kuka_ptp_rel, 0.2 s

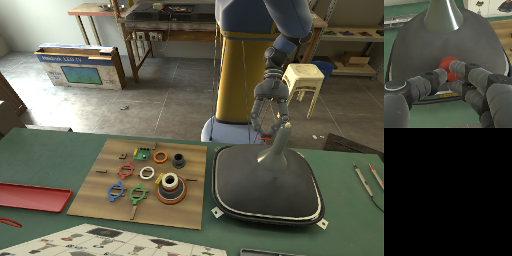R joints 109 1 -136 124 -74 -48 -39, 716 -21 146, 76 -7 -65, -17 -98 -9, 1, tips 0 -12 176, 15 11 178, -15 11 178. Torso joints 717. Base. Camera 1207 -216 625, -71 -9 -70, -11 99 -1

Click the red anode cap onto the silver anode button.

PTP_REL {A1 -0.39, A2 0.38, A3 -0.07, A4 -0.72, A5 0.67, A6 -0.29, A7 -1.23}
GRIP(0.0)
